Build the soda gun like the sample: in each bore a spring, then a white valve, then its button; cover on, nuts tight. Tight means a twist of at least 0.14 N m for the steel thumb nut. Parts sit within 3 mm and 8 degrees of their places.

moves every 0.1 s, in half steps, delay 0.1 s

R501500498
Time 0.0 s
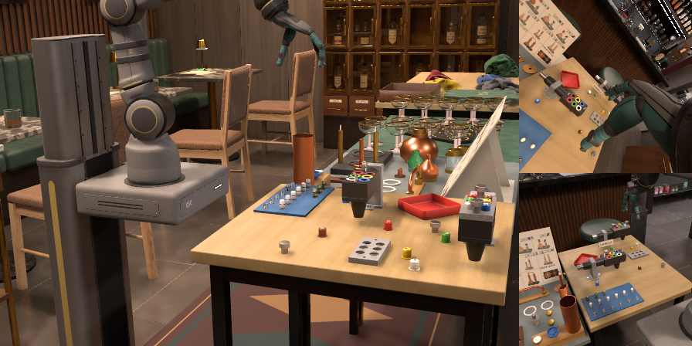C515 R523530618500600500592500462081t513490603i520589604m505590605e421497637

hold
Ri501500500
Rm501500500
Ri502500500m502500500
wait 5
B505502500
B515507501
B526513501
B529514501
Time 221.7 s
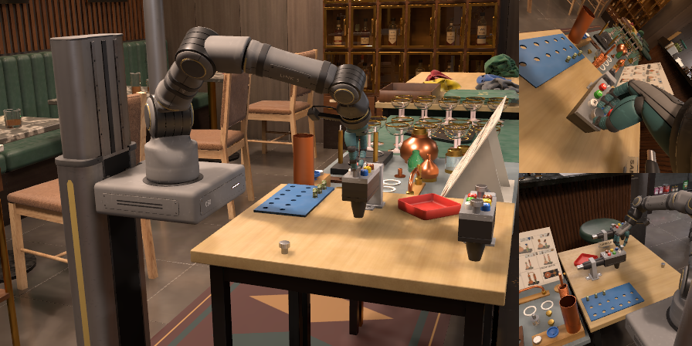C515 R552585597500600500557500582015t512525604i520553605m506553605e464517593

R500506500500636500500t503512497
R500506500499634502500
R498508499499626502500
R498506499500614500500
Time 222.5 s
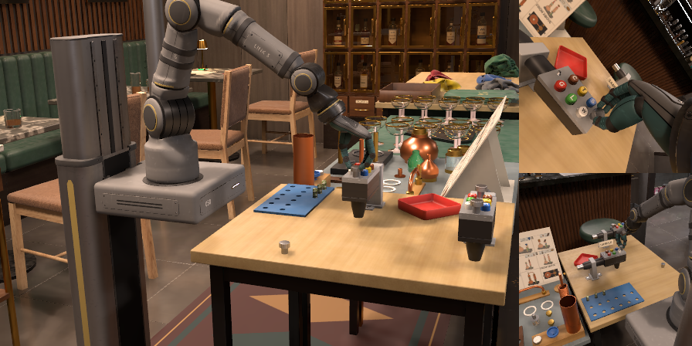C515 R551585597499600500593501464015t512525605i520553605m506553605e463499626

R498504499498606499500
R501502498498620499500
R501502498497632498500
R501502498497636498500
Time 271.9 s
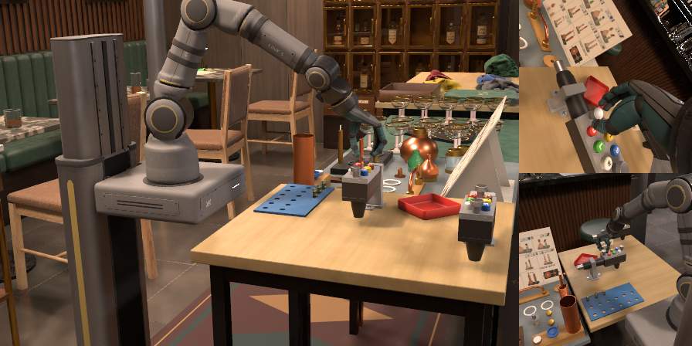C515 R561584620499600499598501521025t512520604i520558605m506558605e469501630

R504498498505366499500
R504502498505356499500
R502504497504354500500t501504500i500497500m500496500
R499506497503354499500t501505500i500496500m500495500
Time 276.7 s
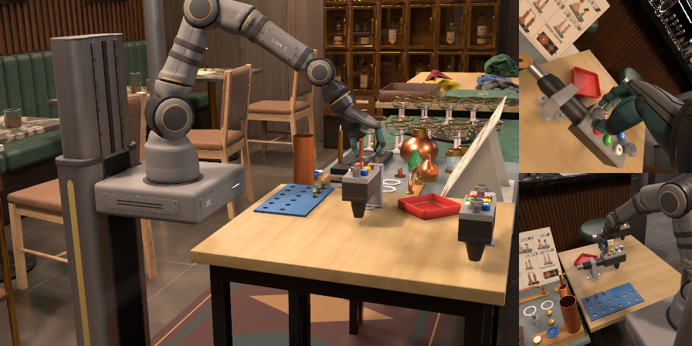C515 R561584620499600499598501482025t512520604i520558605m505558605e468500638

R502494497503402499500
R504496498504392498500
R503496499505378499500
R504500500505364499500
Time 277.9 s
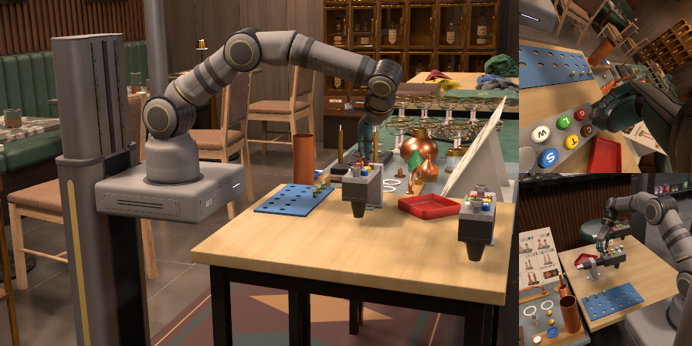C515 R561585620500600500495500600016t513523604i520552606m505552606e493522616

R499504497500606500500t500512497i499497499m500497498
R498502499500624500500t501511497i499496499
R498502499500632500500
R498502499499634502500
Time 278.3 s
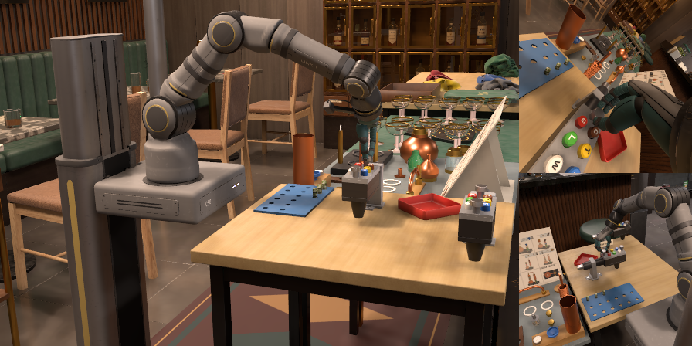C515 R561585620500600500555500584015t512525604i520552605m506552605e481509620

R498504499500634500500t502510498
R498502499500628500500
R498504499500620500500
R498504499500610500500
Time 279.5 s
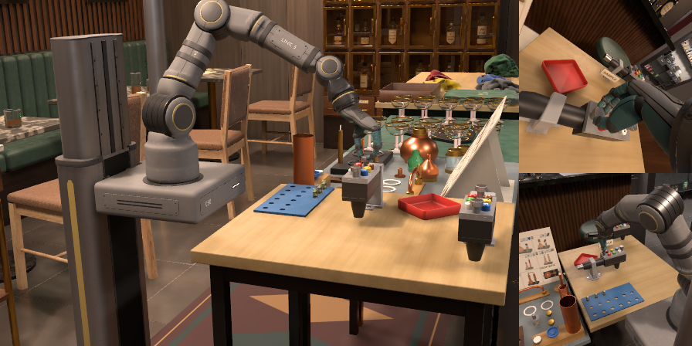C515 R561585620499600501554501416015t512526604i520553605m506553605e475509662

R501502498498626499500t502506498i499496499m500496499
R499502497498602499500t501502500i500499500m500499500
R498502499500570500500t501500500i500501500m500501500
R498502499500538500500t502499500i500502500
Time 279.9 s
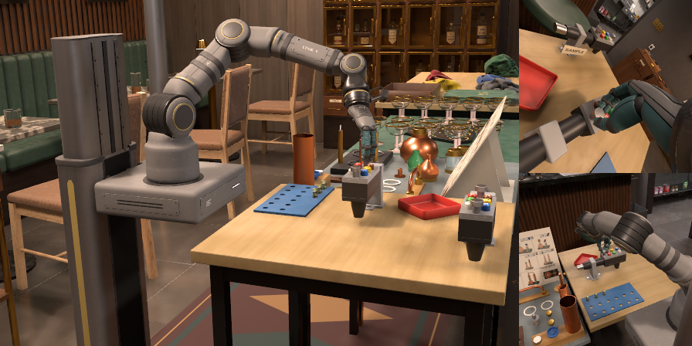C515 R561585620500600500497500400017t510524604i520554605m506554606e486522668

R498502499500518500500t502499500i500503500m500502500
Rt502498500i500503500m500503500
R499500497t501497500i500503500
Rm500503500
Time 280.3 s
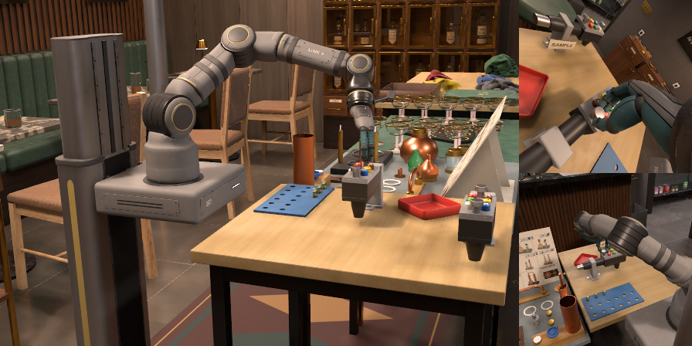C515 R561585620500600500489500401022t512522604i520557605m506557606e487524668

hold
hold
R501494498500466500500
R502490497501428498500
R499486497501390498500
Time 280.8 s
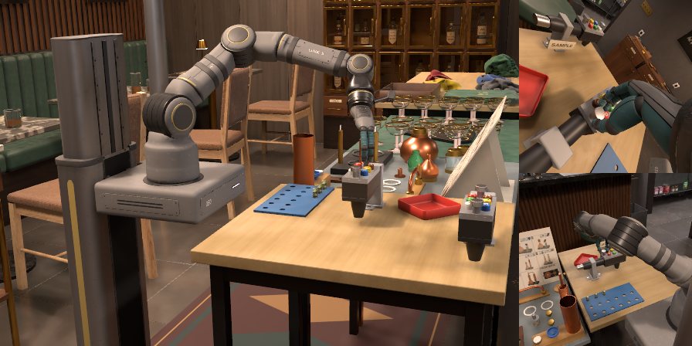C515 R561585620500600500497500400025t513521604i520558605m506559606e485521668

R498488496501370498500
R497496498500360500500
R498502499502358501500
R500502500500370500500
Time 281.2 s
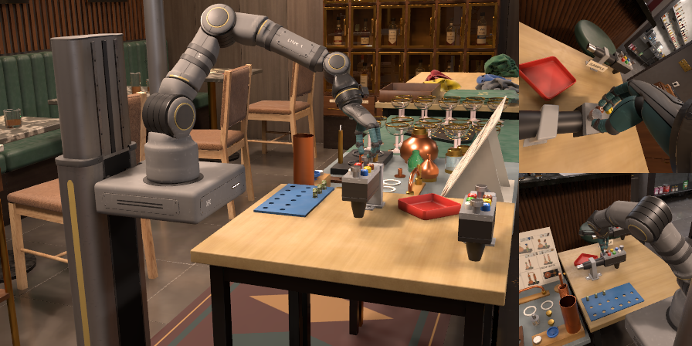C515 R561584620499600501564501423025t513521604i520558605m506559606e472505656

R501496498501384498500
R501492498499396497500
R502492497501400498500
R502494497501400498500
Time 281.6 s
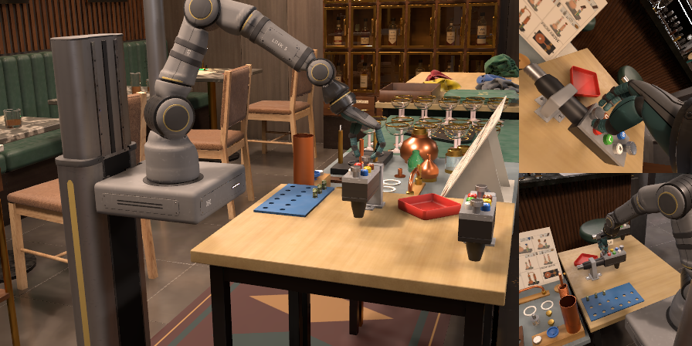C515 R561584620499600500598501479025t513521604i520558605m506559606e468500637

R504496498504396498500
R504496500504384498500
R504496500505370499500
R503498499505358499500e576554442
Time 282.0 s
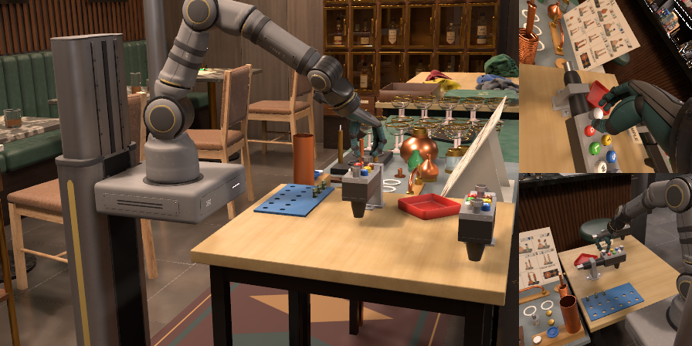C515 R561584620499600498592501539025t513521604i520558605m506559606e473503627

R501500498504362500500
R499502497503388499500
R499504497503424499500
R499508497502460501500
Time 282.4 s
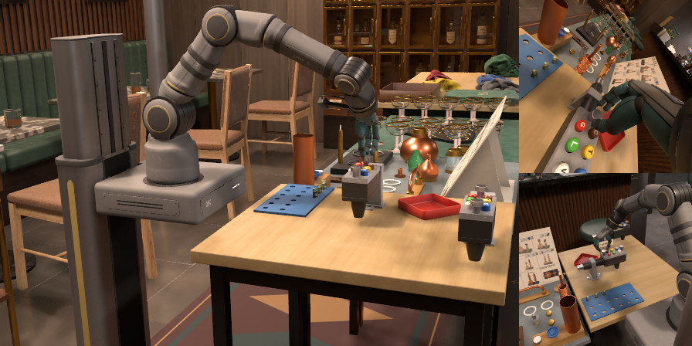C515 R561584620500600499542500591025t513521604i520558605m506559606e484512620

R498510499t500504500i500497500m500496500
R499510497500496500500t500505500i500495500m500494500
Rt500505500
Rt500504500i500495500m499494500
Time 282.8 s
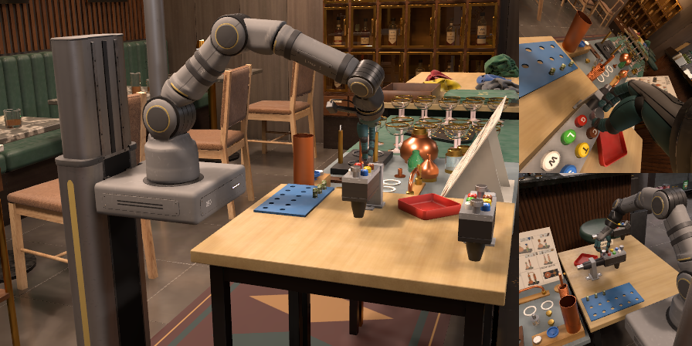C515 R561585620500600500531500595019t513524604i520555605m506555606e486514619

R500500500t500500499i500499500m499498499
Rt501510497i499495498m499494497
Rt502520493i498491497m500490495
Rt503526489i498488495m500488494
R501500498500504500500t503525490i498489496
R500500500500522500500t503525490m499488494
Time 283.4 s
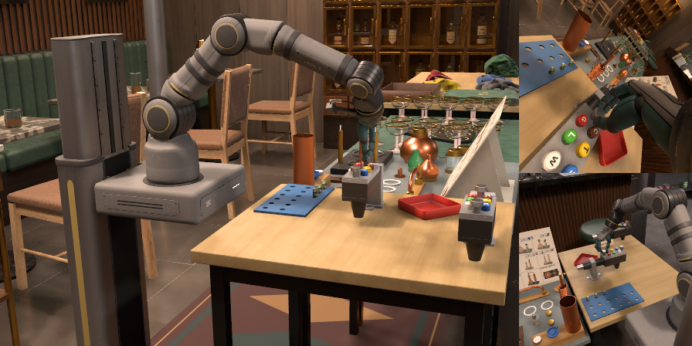C515 R561585620500600500532500595014t513526604i520552605m506553605e486514619

R500500500500546500500i498489496
R500500500500570500500
R501500498500586500500
R501500498500598500500
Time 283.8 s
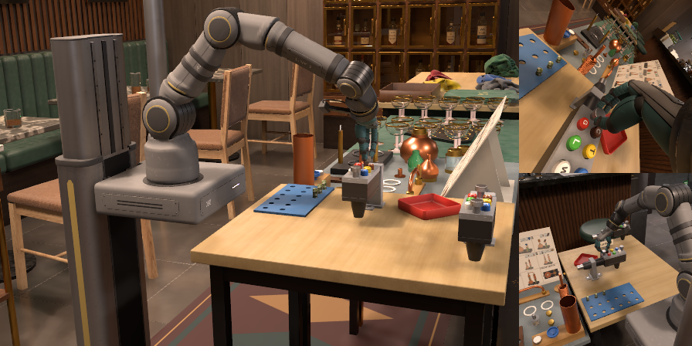C515 R561585620500600500560500580014t510526604i520552605m506553605e480509622

R501500498500608500500
R501500498500618500500
R501502498500622500500t509525490m499487494
R499502497500616500500
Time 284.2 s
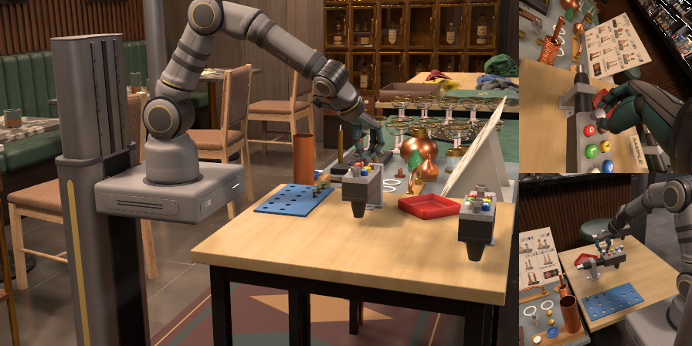C515 R561585620499600500596501528012t506527603i520551604m506553605e471502630

R500502496500608500500t513524490m499486494
R500502496500600500500
R500502496500598500500t515523490m498484493e511510599
R501502494498598499500
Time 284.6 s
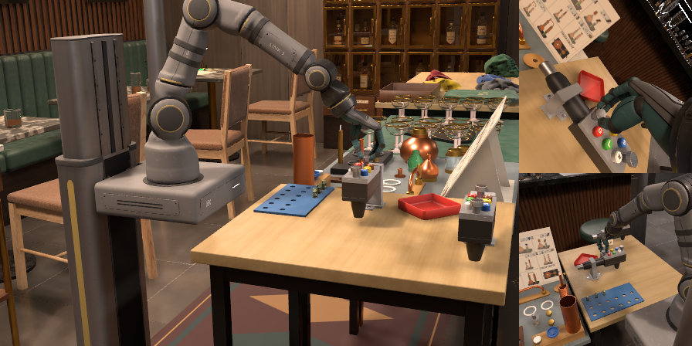C515 R561585620499600501595501470010t505529602i521550604m506555606e469501641

R501502494497598501500t517521491i497490496m498483492
R500502493496596500500t509519493m500484494
R499504495496588500500
R499506495497576501500
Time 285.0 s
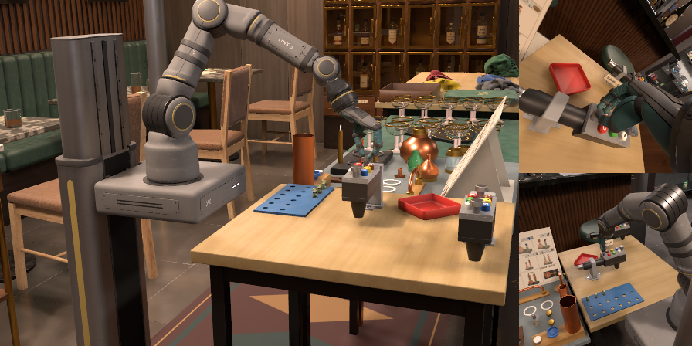C515 R562585620501600501567500426006t505532602i520548603m505553606e473507659

R496506495497552501500
hold
R492504493498512503500
hold
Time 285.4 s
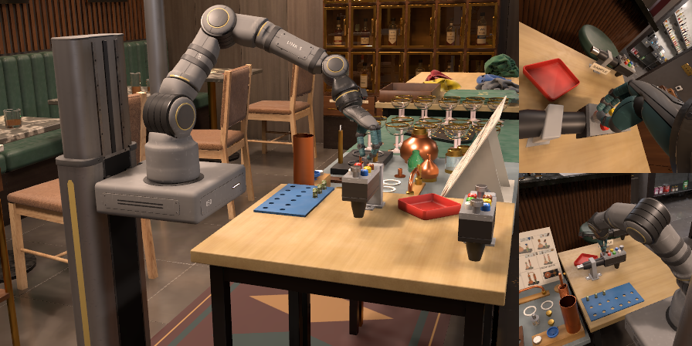C515 R562585620502600500550499413004t501533601i520546603m505554606e476511665

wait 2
Rt513516494i499495499m499486494
Rt511505499i500502501m500494497
Rt508493502i501510502m500502499
Rt507488503i500512502m500505499
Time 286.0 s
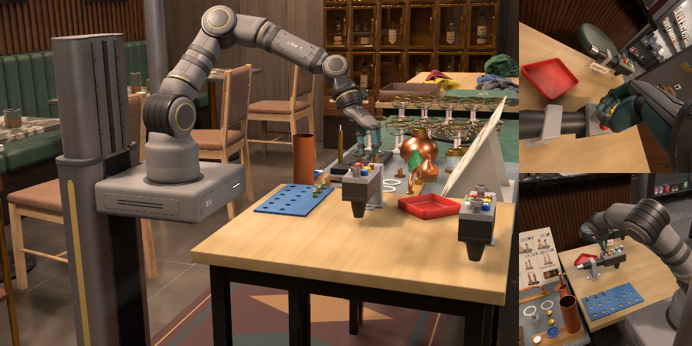C515 R562585620501600500549500413006t505531602i520548603m505552605e476511665

Rt509487502i500513502m500507500
Rt509485502
Rt509485502i500502500m500502500
Rt507487502
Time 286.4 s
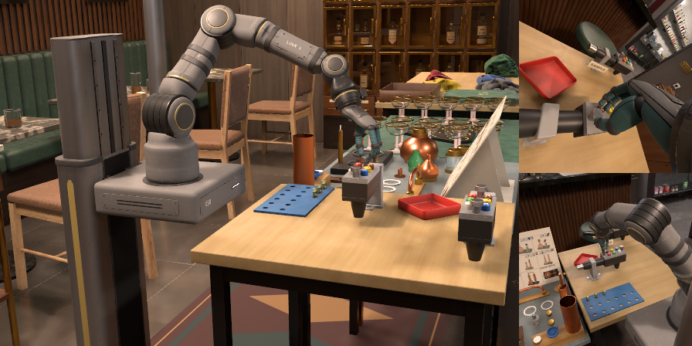C515 R561585620500600500549500413028t514519604i520560605m505559605e476512665

Rt500499501
R499498497t497504500
hold
hold
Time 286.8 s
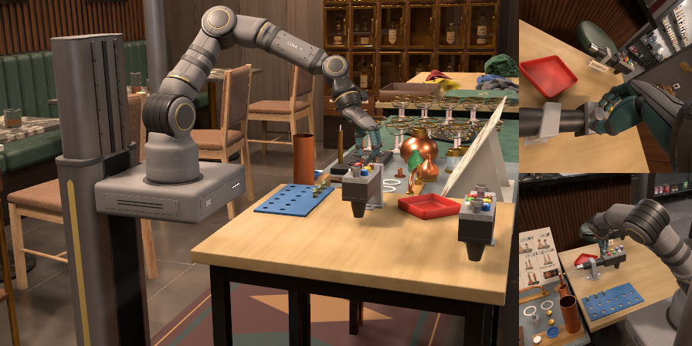C515 R561585620500600500549500413028t514518605i520559605m505559605e476512665

R501480498t499502500
R498456499500498500500
R485422505500492500500
R467400513500484500500t500497500i500503500m500503500
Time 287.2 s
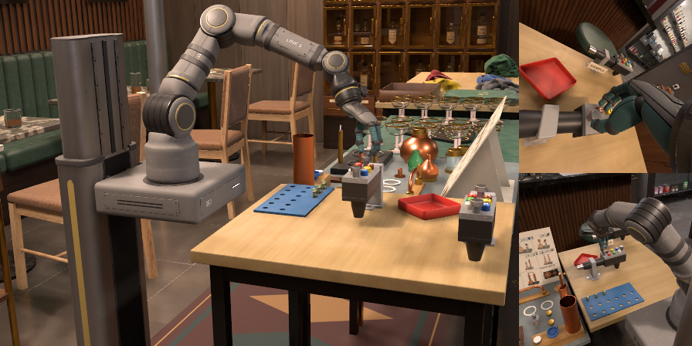C515 R561580620500600500550500413027t513520605i520559605m505559605e474510664

R449404519501478498500t500491500i500509500m500509500
R438420522500472500500
R436440523500472500500
R441460521501472503500
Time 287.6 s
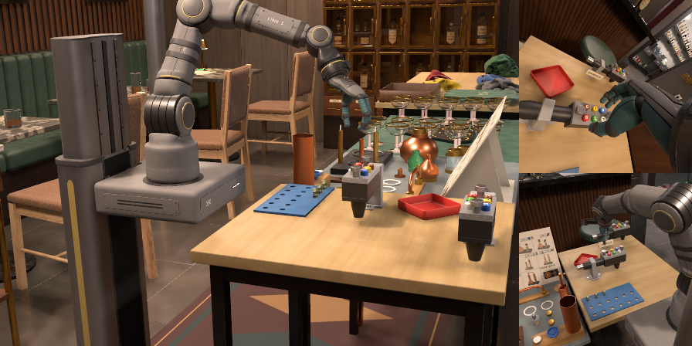C515 R552565624501600500561499421043t513512605i520567605m505567605e458500656

R449478519501476503500
R467492513501482503500e456492481
R482496508e475498495
hold
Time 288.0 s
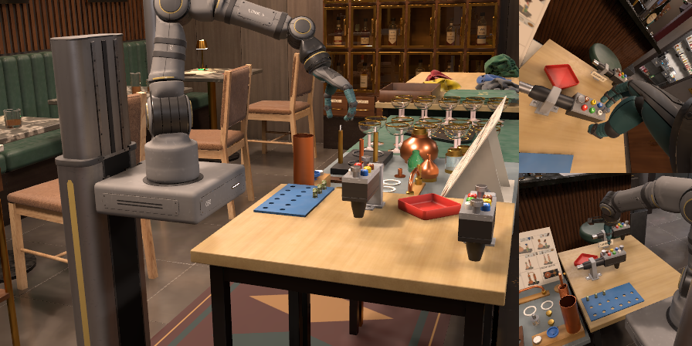C515 R545562626500600500570500429044t513511605i520568605m505568605e449498651

hold
hold
hold
hold
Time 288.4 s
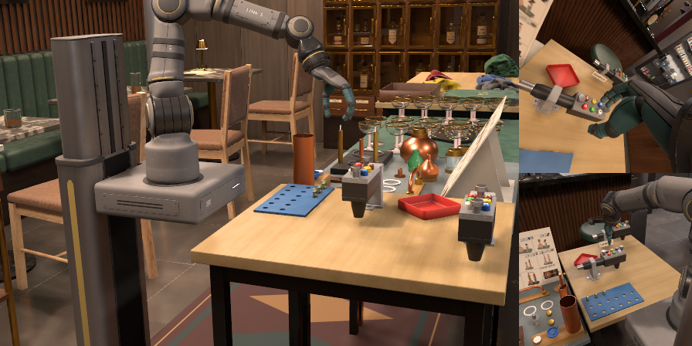C515 R545562626500600500570500429044t513511605i520568605m505568605e448498651

hold
hold
hold
hold
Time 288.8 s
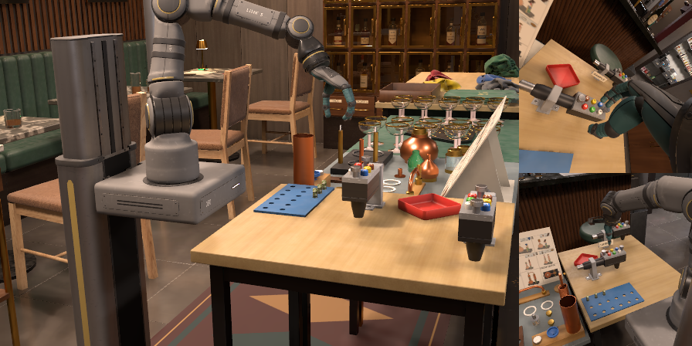C515 R545562626500600500570500429044t513511605i520568605m505568605e448498651

hold
hold
hold
hold
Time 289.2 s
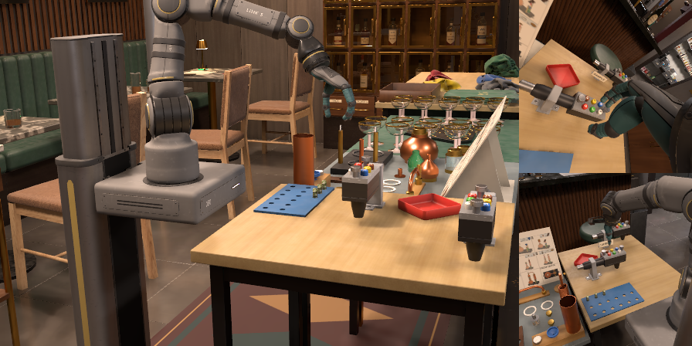C515 R545562626500600500570500429044t513511605i520568605m505568605e448498651

done
